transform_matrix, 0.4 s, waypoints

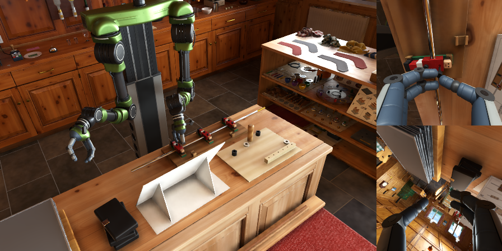R 434 -556 1146, 77 -32 -55, -9 80 -60, 41, tips 0 -30 145, 12 29 147, -12 29 147. L 411 -57 966, -5 -8 -100, 99 -16 -3, 0, tips 0 8 129, 12 -11 131, -12 -7 130. Base. Camera 1503 -664 1967, -69 43 -58, 56 83 -6
right matrix: -0.631 -0.090 0.770 0.434 -0.509 0.798 -0.323 -0.556 -0.585 -0.596 -0.550 1.146; gripper: 0.041; thumb: 0.000 -0.030 0.145; index: 0.012 0.029 0.147; middle: -0.012 0.029 0.147
left matrix: 0.161 0.986 -0.046 0.411 0.983 -0.165 -0.077 -0.057 -0.084 -0.033 -0.996 0.966; gripper: 0.000; thumb: 0.000 0.008 0.129; index: 0.012 -0.011 0.131; middle: -0.012 -0.007 0.130
base: 0.000 0.000 0.000

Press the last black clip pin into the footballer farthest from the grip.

right matrix: -0.631 -0.090 0.770 0.434 -0.511 0.796 -0.326 -0.557 -0.583 -0.599 -0.548 1.146; thumb: 0.000 -0.030 0.146; index: 0.012 0.028 0.147; middle: -0.012 0.028 0.147
left matrix: 0.161 0.986 -0.047 0.411 0.983 -0.165 -0.080 -0.057 -0.086 -0.033 -0.996 0.960; thumb: 0.000 0.006 0.128; index: 0.012 -0.008 0.130; middle: -0.012 -0.008 0.131
